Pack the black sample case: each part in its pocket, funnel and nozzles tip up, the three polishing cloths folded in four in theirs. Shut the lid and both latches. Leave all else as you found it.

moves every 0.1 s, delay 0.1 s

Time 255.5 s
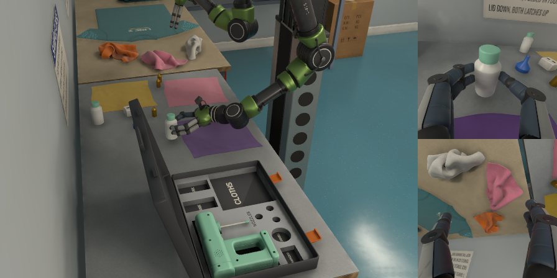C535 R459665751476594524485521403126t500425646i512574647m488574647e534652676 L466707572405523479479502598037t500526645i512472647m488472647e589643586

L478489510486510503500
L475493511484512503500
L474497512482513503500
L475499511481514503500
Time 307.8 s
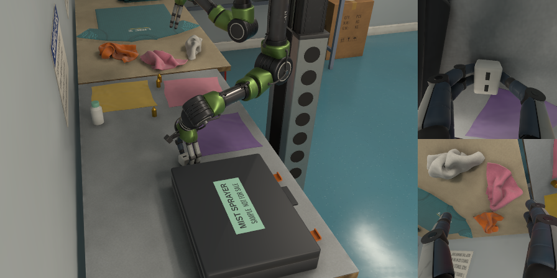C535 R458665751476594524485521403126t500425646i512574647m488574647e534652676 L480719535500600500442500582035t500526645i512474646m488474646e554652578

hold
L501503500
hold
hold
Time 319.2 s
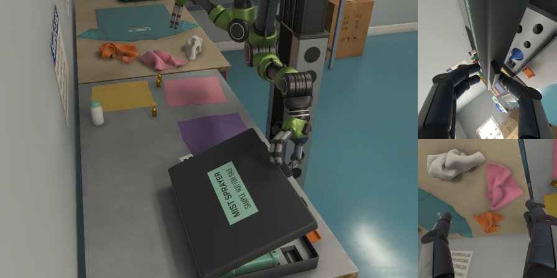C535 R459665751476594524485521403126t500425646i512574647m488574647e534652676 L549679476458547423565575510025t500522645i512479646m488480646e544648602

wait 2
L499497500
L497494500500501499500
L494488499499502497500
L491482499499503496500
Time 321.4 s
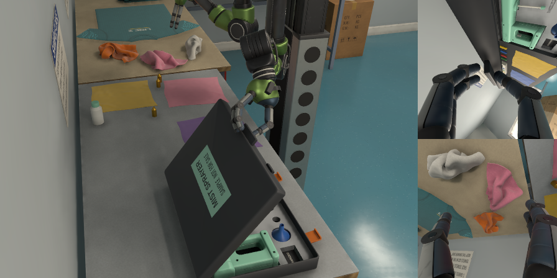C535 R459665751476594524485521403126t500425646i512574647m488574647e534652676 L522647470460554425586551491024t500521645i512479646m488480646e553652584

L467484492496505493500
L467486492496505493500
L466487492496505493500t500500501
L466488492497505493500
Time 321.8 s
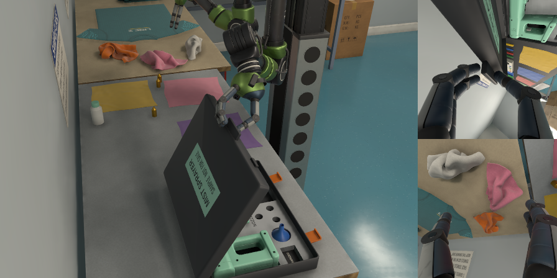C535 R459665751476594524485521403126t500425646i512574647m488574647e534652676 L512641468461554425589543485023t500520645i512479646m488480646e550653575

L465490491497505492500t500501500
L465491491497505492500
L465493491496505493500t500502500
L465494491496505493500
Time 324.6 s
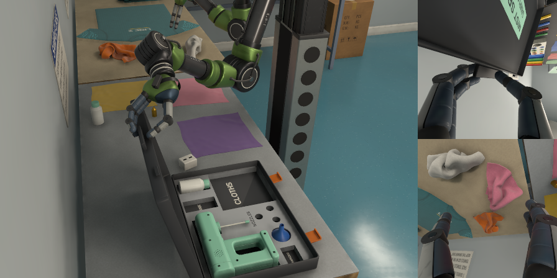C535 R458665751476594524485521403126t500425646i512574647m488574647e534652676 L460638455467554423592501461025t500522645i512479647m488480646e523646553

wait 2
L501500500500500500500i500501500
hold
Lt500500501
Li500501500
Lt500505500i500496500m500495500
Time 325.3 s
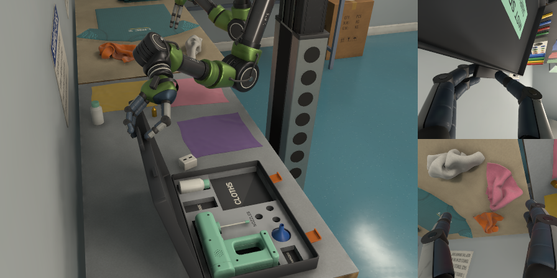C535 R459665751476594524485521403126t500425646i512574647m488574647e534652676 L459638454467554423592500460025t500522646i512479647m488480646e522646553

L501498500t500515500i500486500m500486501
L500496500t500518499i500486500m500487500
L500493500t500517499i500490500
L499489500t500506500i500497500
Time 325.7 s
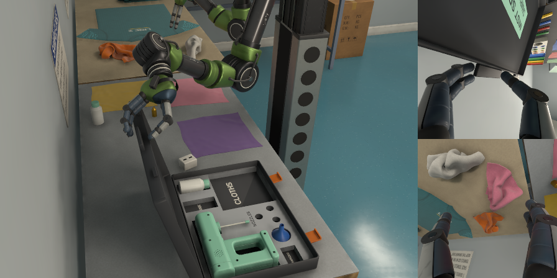C535 R458665751476594524485521403126t500425646i512574647m488574647e534652676 L459638454467554423592500460051t500536646i512468647m488468647e522646553

L498486501t500498500
L499483502t500495500
L502483504t500496500
L505483506
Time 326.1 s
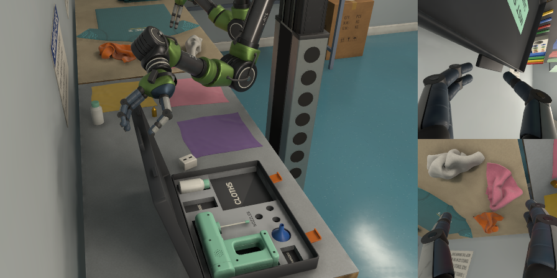C535 R458665751476594524485521403126t500425646i512574647m488574647e534652676 L458634454467554423592500460053t500537645i512466647m488466646e521645552

L509486510
L513488513
L517492517
L520495521500500499500
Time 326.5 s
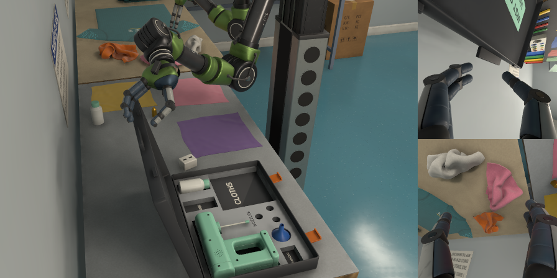C535 R458665751476594524485521403126t500425646i512574647m488574647e534652676 L461630457467554423592500460052t500535645i512466647m488466646e521645552

L523498526501501498500
L525501530503501496500
L527506536505502495500
L528512540506503493500
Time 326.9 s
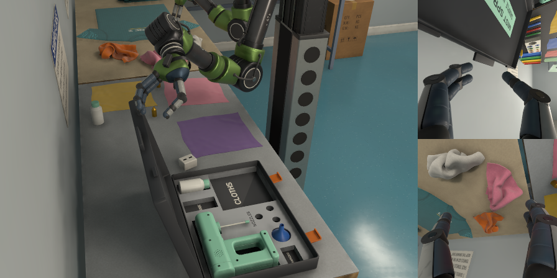C535 R459665751476594524485521403126t500425646i512574647m488574647e534652676 L467629466467556424591498459052t500535645i512466647m488466646e526648557

L528519544508504492500
L527526546510505490500
L523533547511506489500
L520539547512507489500
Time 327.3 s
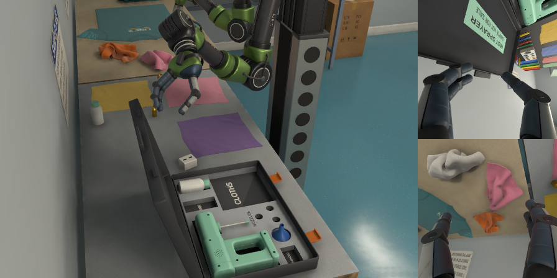C535 R459665751476594524485521403126t500425646i512574647m488574647e534652676 L476636480469565431589494455052t500535645i512466647m488466646e534651564

L516543545513508489500
L513547543514509489500
L510549541514510488500
L507552540515511488500
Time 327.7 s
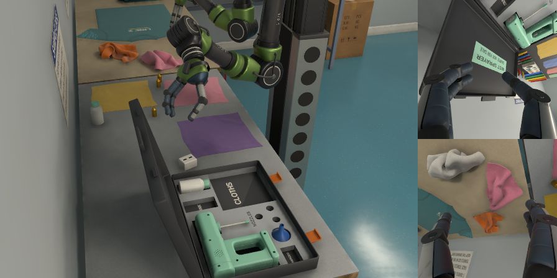C535 R459665751476594524485521403126t500425646i512574647m488574647e534652676 L480650495472578443584490446052t500535645i512466647m488466646e544652571

L504553539515511489500
L502554538516511489500
L501554537516512489500
L501554538517512488500
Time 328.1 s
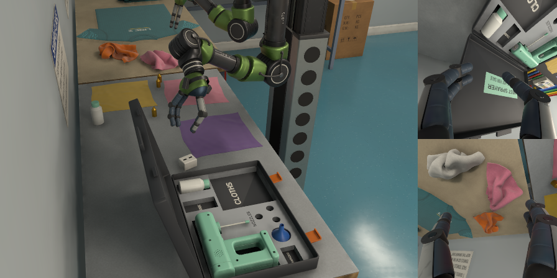C535 R458665751476594524485521403126t500425646i512574647m488574647e534652676 L481668507477589460575490435052t500535645i512466647m488466646e552653576

L500553539517512488500
L500551540517511488500
L500547540517510488500
L500544538516509488500
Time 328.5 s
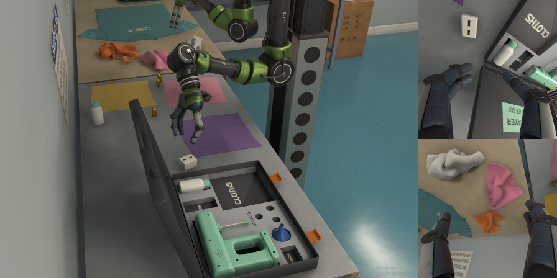C535 R458665751476594524485521403126t500425646i512574647m488574647e534652676 L481685520486597480565494424052t500535645i512466647m488466646e555652577

L499540534514507489500
L499537529512505490500
L500534522509503493500
L500531516506502495500
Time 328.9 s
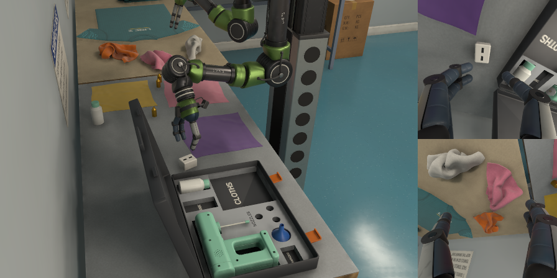C535 R458665751476594524485521403126t500425646i512574647m488574647e534652676 L480698531497600495559498419052t500535645i512466647m488466646e553652576

L501528509504501497500
L501526505
L501522502
L501519500
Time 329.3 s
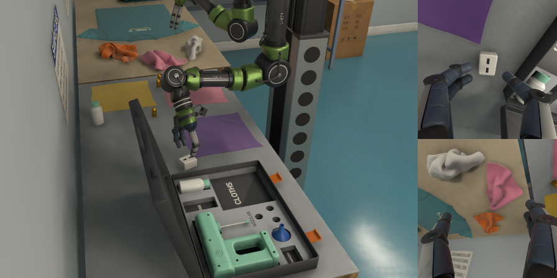C535 R458665751476594524485521403126t500425646i512574647m488574647e534652676 L480707535500600500558500418052t500535645i512466647m488466646e552653575

L501514500
L501509500
hold
L501502500
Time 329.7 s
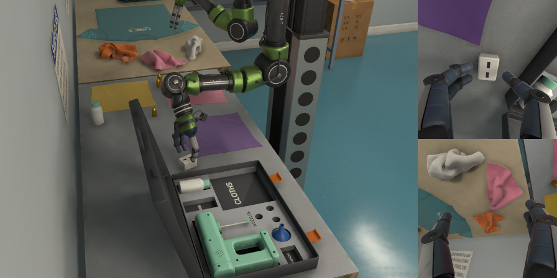C535 R458665751476594524485521403126t500425646i512574647m488574647e534652676 L480712535500600500558500418052t500535645i512466647m488466646e552653575

hold
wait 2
L501500500t500498500i500502500m500501500
L502501500t500492499i500506499m500505500
L502504500t500497500i500503500m500502500
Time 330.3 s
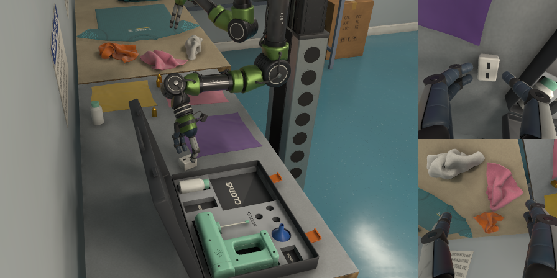C535 R458665751476594524485521403126t500425646i512574647m488574647e534652676 L480712535500600500558500418050t500534645i512467647m488467646e552653575

L502506499t500501500i500499500
L502508499i500498500
L501508499t500502500
L501509500
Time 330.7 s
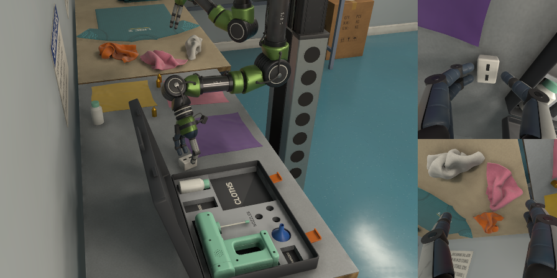C535 R458665751476594524485521403126t500425646i512574647m488574647e534652676 L481714534500600500558500418048t500533645i512468647m488468646e552653575

L501508500500501501500
L501507500
hold
L501502500
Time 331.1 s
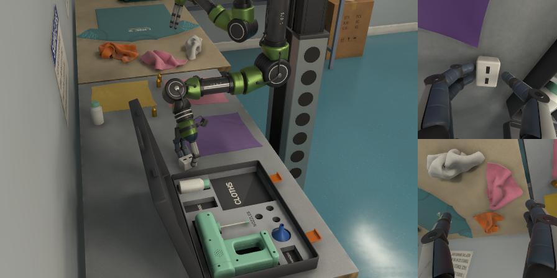C535 R458665751476594524485521403126t500425646i512574647m488574647e534652676 L481717534500600500557500418048t500533645i512468646m488468646e552652575

hold
hold
L501500500
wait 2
Lt500495500i500505500m500505500
hold
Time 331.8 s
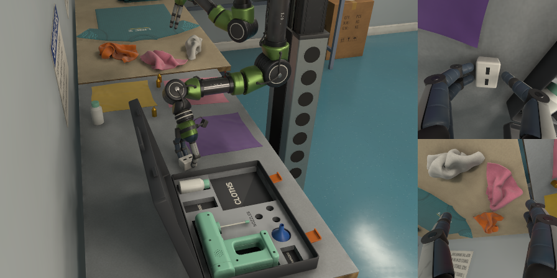C535 R458665751476594524485521403126t500425646i512574647m488574647e534652676 L481717534500600500557500418048t500533645i512468646m488468646e552652575

Li500505500
Lt500496500i500505500m500505500
Lt500496500i500505500
Lt500499500i500501500m500501500
Lt500494499i500504499m500504499
Lt500488496i500509497m500509497
Lt500484494i500512496m500512496
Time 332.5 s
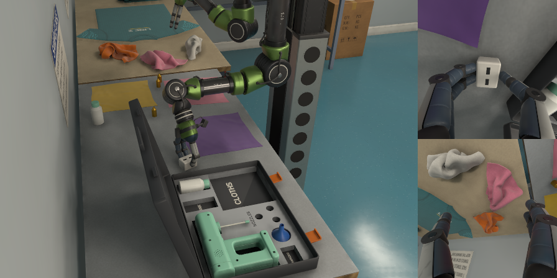C535 R458665751476594524485521403126t500425646i512574647m488574647e534652676 L481717535500600500557500418037t500528646i512474647m488474647e552652575

Lt500485495
Lt500485496i500513497m500513497
Lt500485496
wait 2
L501497500
L501495500
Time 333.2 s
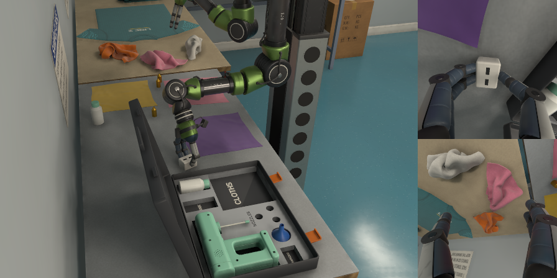C535 R458665751476594524485521403126t500425646i512574647m488574647e534652676 L481717534500600500557500418035t500526645i512474646m488474646e552652575

L501491500
L501487500
L502481498500499500500
L502476496
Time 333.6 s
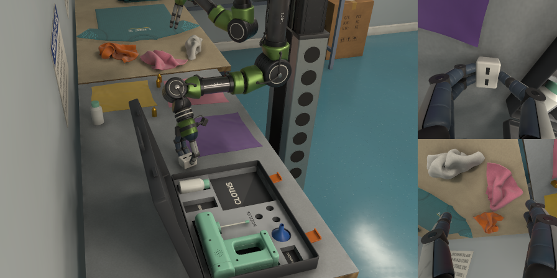C535 R458665751476594524485521403126t500425646i512574647m488574647e534652676 L481715534500600500557500418035t500526645i512474646m488474646e553652575

L504473489499497499500
L507472482499495499500
L511473472498492499500
L515475464498490499500
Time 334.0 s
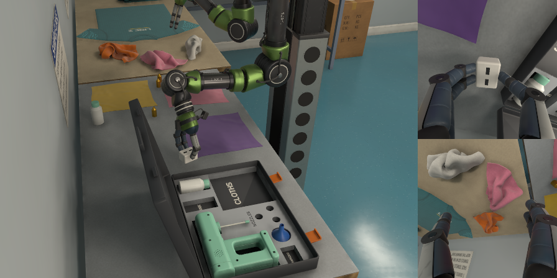C535 R458665751476594524485521403126t500425646i512574647m488574647e534652676 L481707532500600499559500419035t500526645i512474646m488474646e552653575

L519478455498487499500
L522480448498485499500
L525483443498484499500
L528486440497483499500
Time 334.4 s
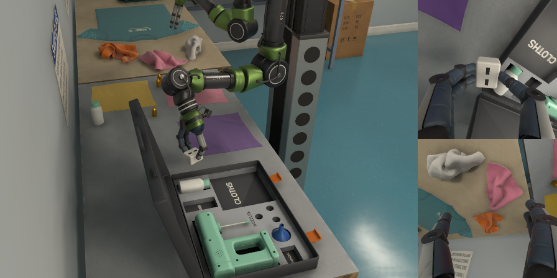C535 R458665751476594524485521403126t500425646i512574647m488574647e534652676 L487700519501600498569498428035t500526645i512474646m488474646e549653574

L531489440498482498500
L533491440498481498500
L535493441498481498500
L536494442498480498500
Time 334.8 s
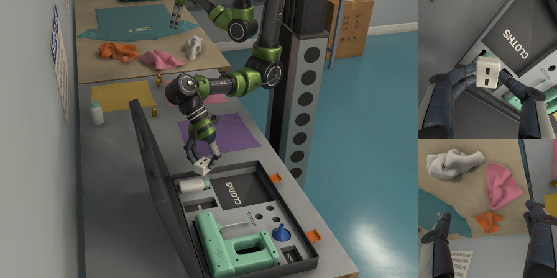C535 R458665751476594524485521403126t500425646i512574647m488574647e534652676 L496696500503600497582496443035t500526645i512474647m488474646e543652569

L538495443498480498500
L539496444499480498500
L541497445499480499500
L542497446499480499500
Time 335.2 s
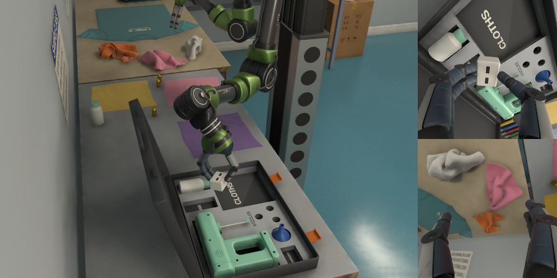C535 R459665751476594524485521403126t500425646i512574647m488574647e534652676 L508695481505600497592494462035t500526645i512474647m488474646e539651559

L544497447499480500500
L545497448499480500500
L547498450499481500500
L548499451500481501500
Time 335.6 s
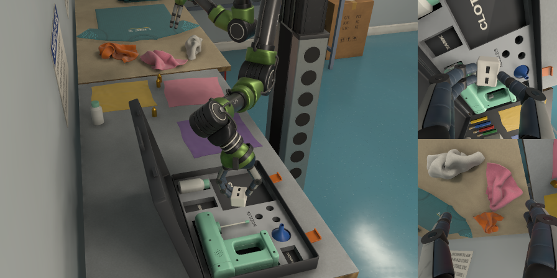C535 R459665751476594524485521403126t500425646i512574647m488574647e534652676 L521694464506600498598493483035t500526645i512474647m488474646e537647546

L549500452500481502500
L549501453500480503500
L548503457499481503500
L545505461499483503500
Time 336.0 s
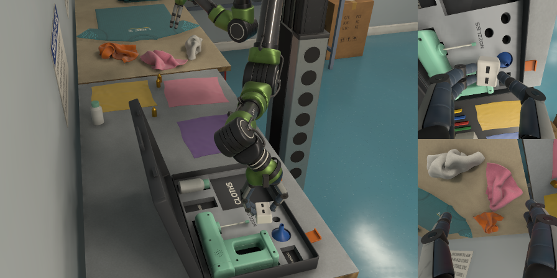C535 R459665751476594524485521403126t500425646i512574647m488574647e534652676 L537695449505600499600495504035t500526645i512474647m488474646e538642532

L539509467499485503500
L532511473500488503500
L524514480500491502500
L516516486499494502500
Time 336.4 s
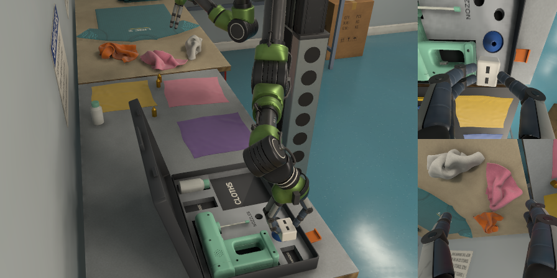C535 R459664751476594524485521403126t500425646i512574647m488574647e534652676 L549698437501600500598499522035t500526645i512474647m488474646e542634519

L510518492
L505517496
L503516499
L501512499
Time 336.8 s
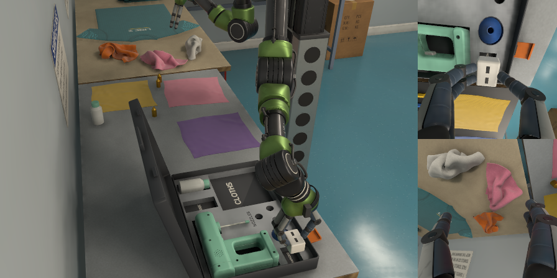C535 R459664751476594524485521403126t500425646i512574647m488574647e534652676 L554704433500600500596500527035t500526645i512474647m488474646e544630513

L501509500500500500500
L501506500
hold
hold
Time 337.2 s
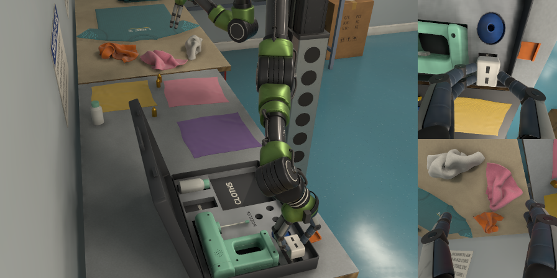C535 R459664751476594524485521403126t500425646i512574647m488574647e534652676 L554707433500600500596500527035t500526645i512474647m488474646e544628511

hold
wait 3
L500498502
hold
hold
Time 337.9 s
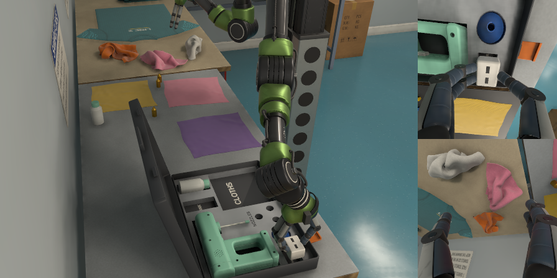C535 R459664751476594524485521403126t500425646i512574647m488574647e534652676 L554708433500600500596500527035t500526645i512474647m488474646e544628511

hold
L500499501t500486496i500514496m500514496
L500500501
L500502501
L500504501
L500505501
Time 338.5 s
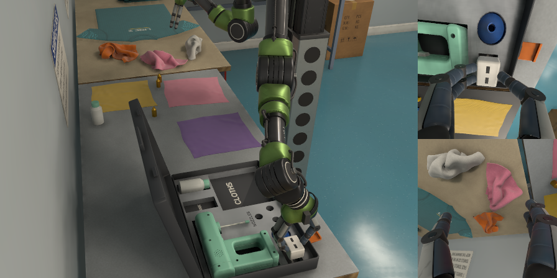C535 R459664751476594524485521403126t500425646i512574647m488574647e534652676 L553708433500600500596500527035t500526645i512474646m488474646e544628511

L500506501
L500506501
L501506501
L501506501
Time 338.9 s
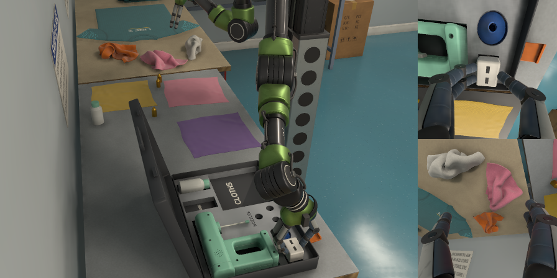C535 R459664751476594524485521403126t500425646i512574647m488574647e534652676 L553710433500600500596500527035t500526645i512474646m488474646e544627510

L501506501
L501506501
L500507501
L500507502
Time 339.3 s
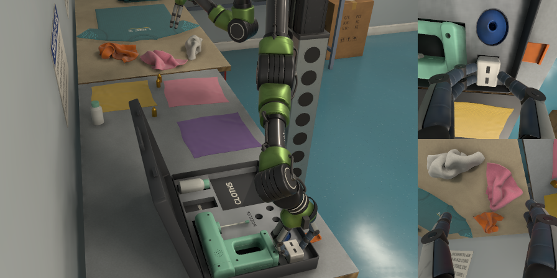C535 R459665751476594524485521403126t500425646i512574647m488574647e534652676 L553712432499600499596501527035t500526645i512475646m488475646e544625508

L500504500
hold
L499503501
hold
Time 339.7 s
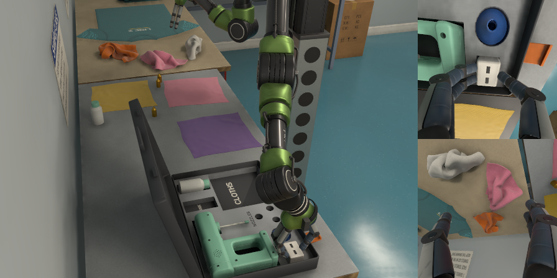C535 R459665751476594524485521403126t500425646i512574647m488574647e534652676 L554713433499600499596502527034t500526645i512475646m488475646e544625508

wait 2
Lt500511500i500499500m500501500
Lt500512500i500499500m500500501
Lt500512500i500499500m500499500
Lt500510500i500499500m500499500
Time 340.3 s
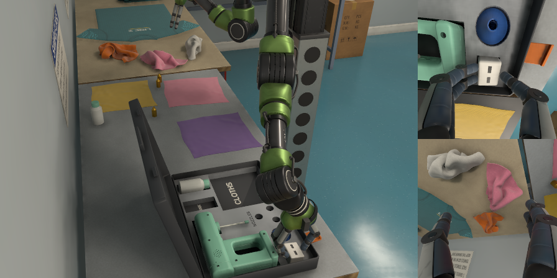C535 R459665751476594524485521403126t500425646i512574647m488574647e534652676 L553714432498600499596502527040t500533645i512477646m488476646e544625508

Lt500502500
Lt500498500
Lt500496500
hold
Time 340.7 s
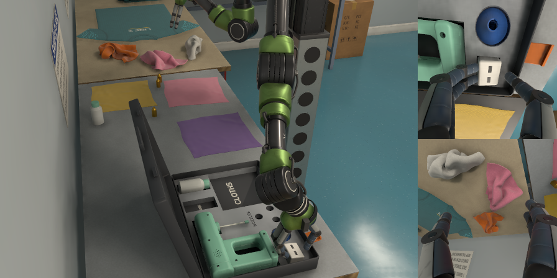C535 R459665751476594524485521403126t500425646i512574647m488574647e534652676 L553714432499600499596501527045t500539645i512477646m488477646e544624507

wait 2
Li500492500m500494500
Li500493500m500492500
hold
Li500492500m500492500
